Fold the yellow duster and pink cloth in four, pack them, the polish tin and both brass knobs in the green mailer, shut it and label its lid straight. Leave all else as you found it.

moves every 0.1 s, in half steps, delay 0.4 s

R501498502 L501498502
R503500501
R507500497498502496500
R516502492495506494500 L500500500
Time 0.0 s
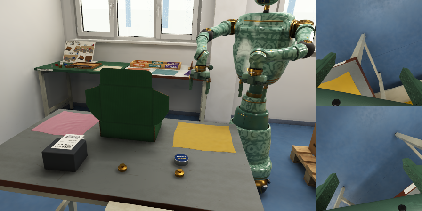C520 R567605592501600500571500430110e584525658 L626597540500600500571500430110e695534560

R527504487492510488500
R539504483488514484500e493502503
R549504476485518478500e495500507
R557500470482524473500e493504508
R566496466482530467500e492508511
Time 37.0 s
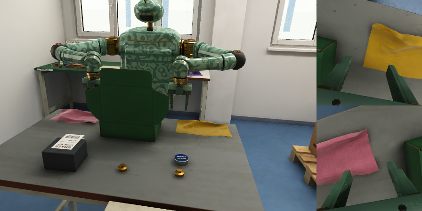C520 R422606540500600500597500477061e364548583 L530606521500600500599500483061e599547539

R494572501499496503500 L508570498498496496500
R495560503499496503500 L507558501
R496548502499498503500 L504544500499498498500
R498534501 L502530499
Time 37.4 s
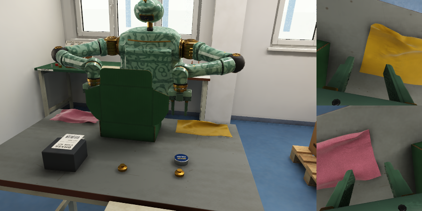C520 R420620540497600501598503480052e365555583 L531620520503600500599497486052e598554539

R500522500 L498520501
R500512500 L499512503
R500512500 L501508502
R496512502 L504508500
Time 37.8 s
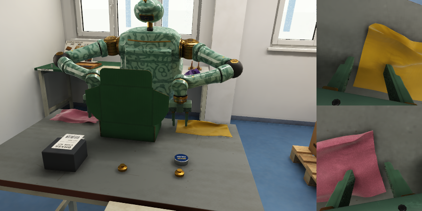C520 R420631540496600501598504482052e366560583 L532631520505600500599495488052e597559540

R492512502501500502493 L507508501502500499493
R490512503 L512508501
R484510503503500505491 L515508499501500497491
R480512505 L515508499
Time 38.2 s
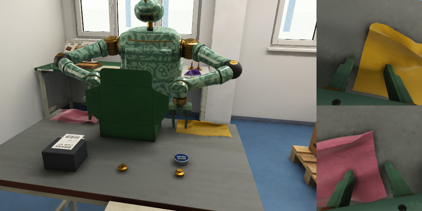C520 R420632540497600500598503482051e366561584 L532631520504600499599496488052e597559540

R482512504500500504490 L513508498501500497490
R479512503 L513508500501500497490
R482512504502500504490 L511508499499500498492
R482512504502500504490 L511508499500500500490
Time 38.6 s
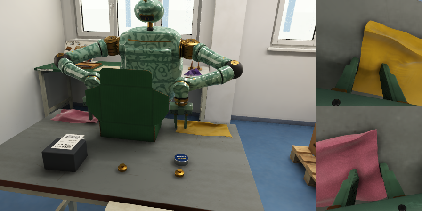C520 R419632540498600500598502482038e366561584 L534631520503600499599497488037e599559541

R487512504501500502493 L509508500502500499492
R488512503 L509508500
R491512504503500501494 L507508501502498499494
R490512503503500501494 L509508500500498500494
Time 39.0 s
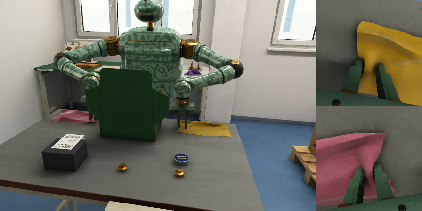C520 R416632540496600500598504482018e365560586 L536631519504600498599496488017e600559542

R493512503 L506508499
R493512503 L506508499
R493512503 L504508500502500499500
hold
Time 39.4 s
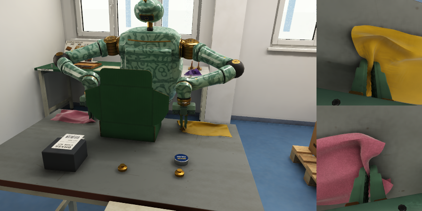C520 R415632541496600500598504482005e364560587 L537631519504600499599496488009e601559543

hold
hold
R493504503 L509500500
R487492504502500499500 L515488499501500502500
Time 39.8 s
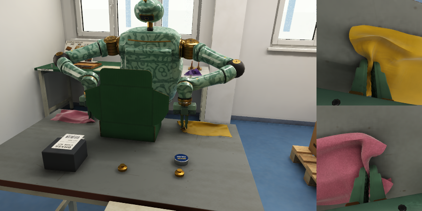C520 R414632541496600500598504482005e364560587 L538631519504600499599496488009e601559543

R478472504500500496500 L521468497500500504500
R474454506499500494500 L525452497501500506500
R477454507 L524456499
R485468505499500498500 L517470498501500502500
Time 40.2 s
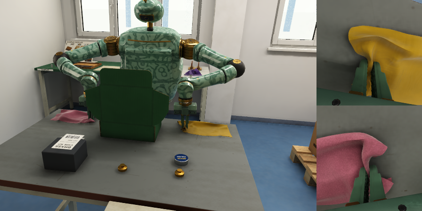C520 R413631541496600501598504482004e363559588 L540630519504600499599496488009e603558545

R492486502 L508486498
R497496499
L501500502
hold
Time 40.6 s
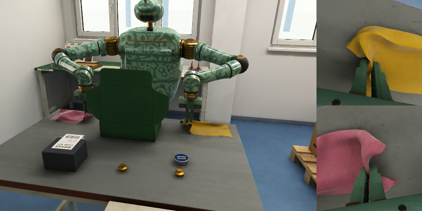C520 R408623542499600500598501482004e360554594 L544622518500600500599500488009e608553549

hold
hold
hold
R491490504499500498500 L509490500501500502500
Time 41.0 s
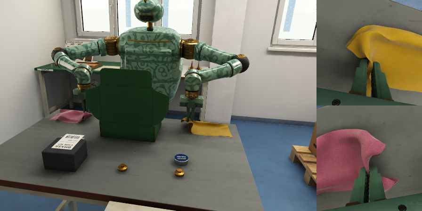C520 R408622542500600500598500482004e360554594 L545621518500600500599500488009e608553549

R478480506500500496500 L521480498500500504500
R461464508499500494500 L538464497501500506500
R447454510498500492500 L553452494502500508500
R437454513498500487500 L565452493501500511500
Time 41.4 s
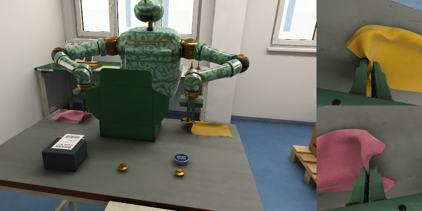C520 R406621542500600500598499482004e359554595 L546620518499600500599501488009e609552550

R432466515498500483500 L572464492501500515500
R429490514497500479500 L572490492502500519500
R433516513496500478500 L569514491503500521500
R438534510496500478500 L563530492502498521500
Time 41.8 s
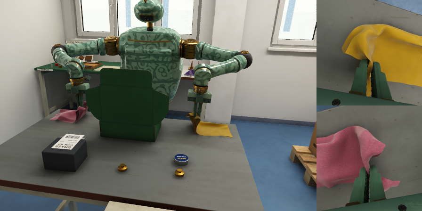C520 R396613544507600499598493482004e355549606 L556612517493600501599507488009e617548560

R443542510495500476500 L559540494502498523500
R448540512495500476500 L555542493502500523500
R452538510495500476500 L550540493501500524500
R455536508496500478500 L547536495501500524500
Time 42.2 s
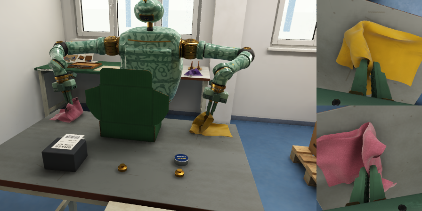C520 R380616547525597496595474483004e353547618 L572614515475597503596525489009e623545572

R460532508497500479500 L545532496502500521500
R468524507497500484500 L537526498502500517500
R476516505497500488516 L528520498502500513512
R486508503 L517512498
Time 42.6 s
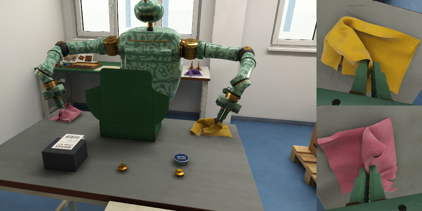C520 R371623549541591493590459483004e354548621 L582622514460591505591541490009e625546576

R494504501 L509504500
R493502503502500508500 L507502501500500496500
R485504505503500514500 L513502500498500487500
R471504505504500522500 L526504499497502479500
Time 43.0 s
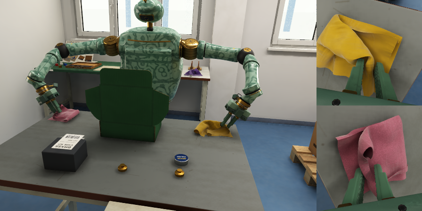C520 R366627550549587491585450484020e354550619 L588626513451587506586550490021e624547574

R461504508504500527500 L536506496497500475500
R455498508503500521500 L542502495498500479500
R455488508503500512500 L547492495499500485500
R470466506 L536470496498500492500
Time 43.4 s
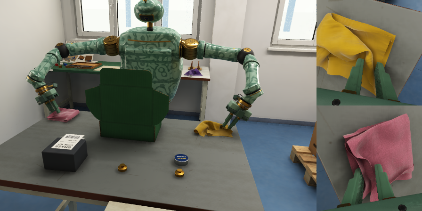C520 R362628550540591493590459483020e354550620 L591627513458591505590542489021e624547575

R490448503500500504514 L517452498498500496512
R525448497500500509500 L484448503498500492500
R558460492503500514526 L450454507498500487519
R583474484505500520500 L422470509500500482500
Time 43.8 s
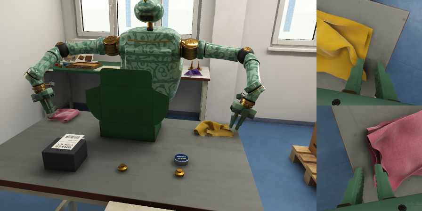C520 R353623552530595495594469483020e354548621 L600623512470595503595531489021e625546576

R596484482505500524500 L405482511498500479500
R600486481505500524500 L397488512498500477500
R597486484504500522500e504504445 L400488513498500477500
R578490487502500519500e505504446 L414488511498500479500e477508442
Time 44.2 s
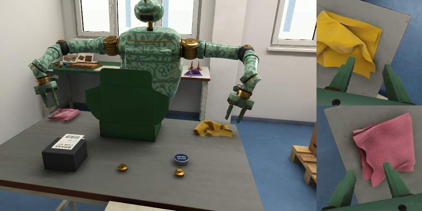C520 R367616550518598497597482482048e353546623 L588615513480598502597520489048e625544578

R555492489503500514500 L433490508499500485500e477504449
R531496496 L461494506500500491500
L484498503
L496498502500500500500
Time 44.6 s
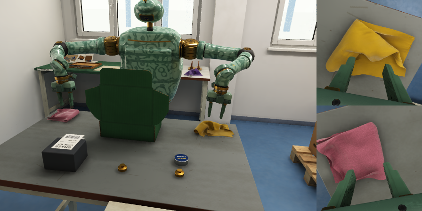C520 R385613546501600499598498482048e354547613 L569613515497600500599502488048e621546567

hold
hold
L499502498500506500500
L497504495500512500495
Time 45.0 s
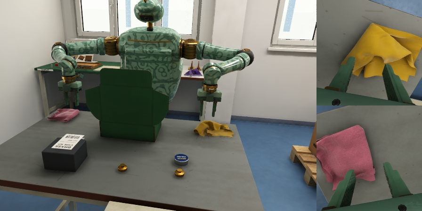C520 R388613546500600500598500482048e355548609 L565612516500600500599500488048e619547563

L496504491501522502500
L495506485501530502494
L494508483501536502500
L493508481501538502500
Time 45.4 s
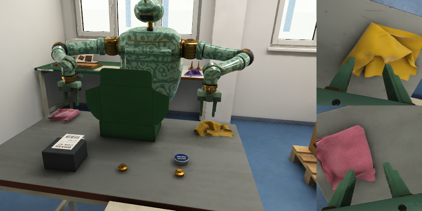C520 R388613546500600500598500482048e355548609 L565613515500600500599500484048e619547562

L493508481501538502500
L493508481500538500500
L494506483500536500500
L492506484501536502500
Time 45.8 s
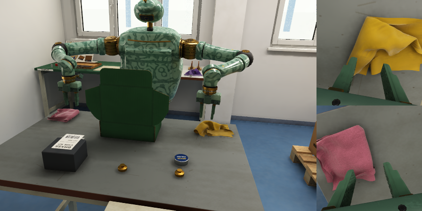C520 R388613546500600500598500482048e355548609 L563615511499600501590502456042e617549559

L493508481501538502500
L493510481499538503500
L494508483499538503500
L492506484500538500500
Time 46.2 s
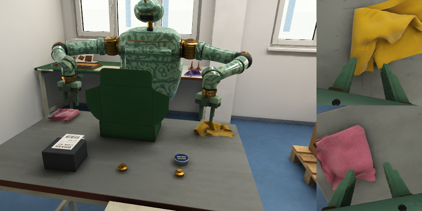C520 R388613546500600500598500482048e355548609 L562616508499600502577503436042e614551556

L492510484500536500500
L494516483501532502500
L497530488501526502500
L497542493498518501500
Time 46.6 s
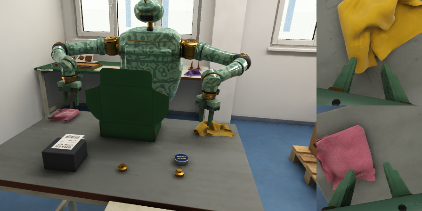C520 R388613546500600500598500482048e355548609 L560618504498600503555504416042e611553552

L498544496
L500540500
L501532502500500500500
L501522502
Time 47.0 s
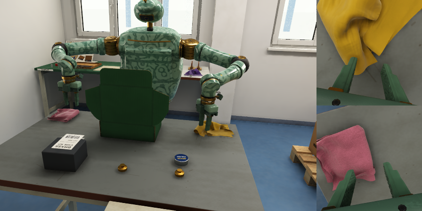C520 R388613546500600500598500482048e355548609 L559624501498600504537505407042e609556550

L500510500
hold
R502500499 L499508503
L498508505501500502494
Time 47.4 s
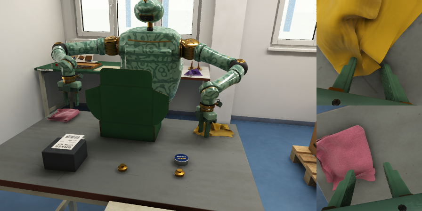C520 R388613546500600500598500482048e355548609 L559631500499600504537504407042e608559550

L497508508
L496508511503500501490
L495508513503500501490
L496508511502500499497
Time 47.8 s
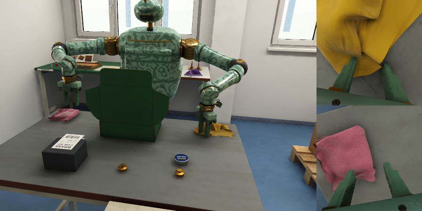C520 R388613546500600500598500482048e355548609 L559631500499600503537503407037e608559550

L498508510
L498508510500500500493
L498508510
L498508510500498500495
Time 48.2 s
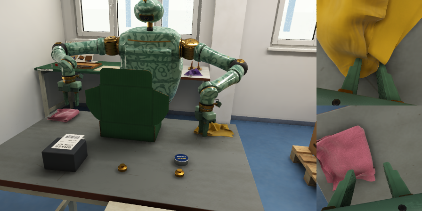C520 R388613546500600500598500482048e355548609 L558631502499600504536504407024e608559550

L498508510
L498508510503500501494
L498508510503500501494
hold
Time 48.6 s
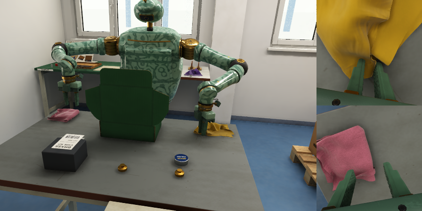C520 R388613546500600500598500482048e355548609 L558631503499600503537503407012e608559551

L499510507
L500510509
hold
hold
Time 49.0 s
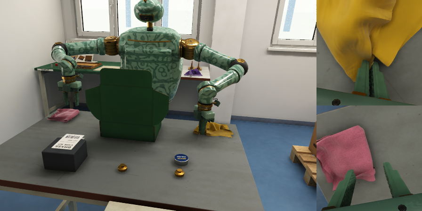C520 R388613546500600500598500482048e355548609 L557631504498600504537504407004e609559551

hold
L503500505
L507486505
L514464502500498500495
L522446500500494500500
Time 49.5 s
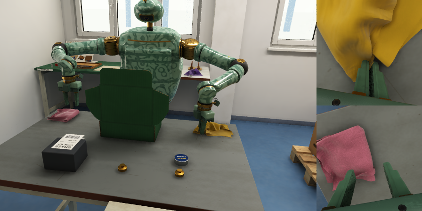C520 R388613546500600500598500482048e355548609 L557631504498600503537504407004e609559551

L536446500504492503500
L548456499506490504500
L557470499510488506500
L562482499515488508500
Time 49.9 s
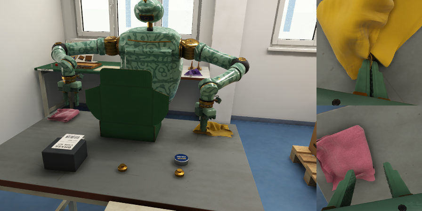C520 R388613546500600500598500482048e355548609 L560624505498600504539504408002e611556553

L564498500519488511500
L564514500524488513500
L561526502527488514500
L555532500525488515500
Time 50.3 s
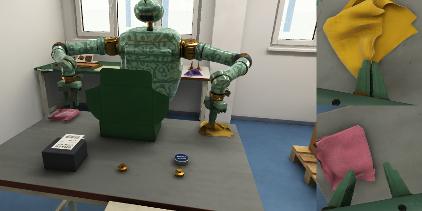C520 R388613546500600500598500482048e355548609 L572617505493599511546513412002e616552558

L547530500520490510500
L536526500514494506518
L521516501508496503500
L506506499
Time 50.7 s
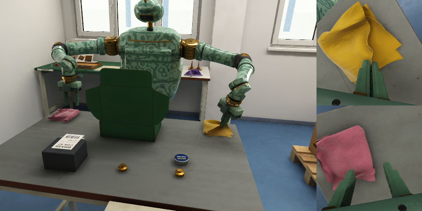C520 R388613546500600500598500482048e355548610 L585622505480594528550534421002e615554557

L506502495496500495500
L510502488489500492500
L515504480480500487500
L519502471477500485500
